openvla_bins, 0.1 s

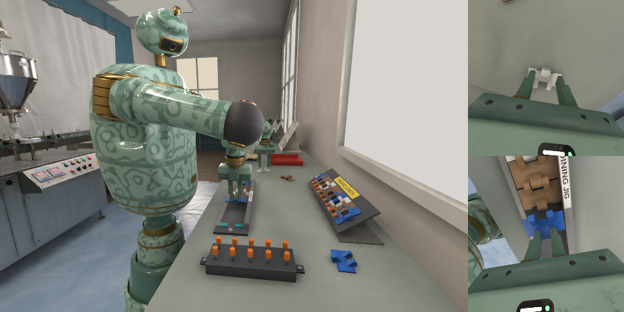R 5 149 781, 1 98 22, 99 2 -14, 19. L 175 53 1260, 1 98 21, -100 3 -9, 42. Base. Camera 365, -2 -98 -21

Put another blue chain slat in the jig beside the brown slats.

128 131 128 128 128 128 25 128 129 128 128 128 128 96 128 128 128
